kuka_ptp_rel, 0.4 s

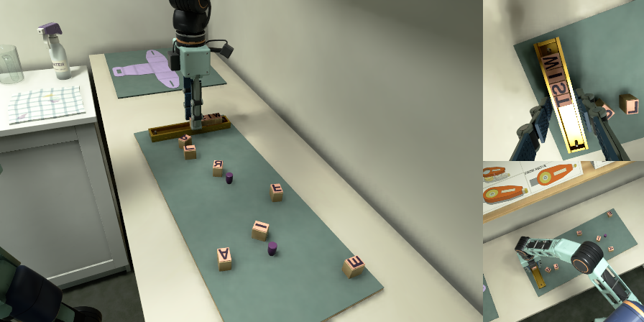R joints -36 50 18 83 -17 51 42, 418 422 51, -1 -1 -100, 29 -96 1, 42. Torso joints 387. Base. Camera 432 -331 476, 12 79 -60, 99 -12 5

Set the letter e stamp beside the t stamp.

PTP_REL {A1 0.08, A2 -0.55, A3 0.12, A4 -0.04, A5 0.17, A6 0.58, A7 -0.11}
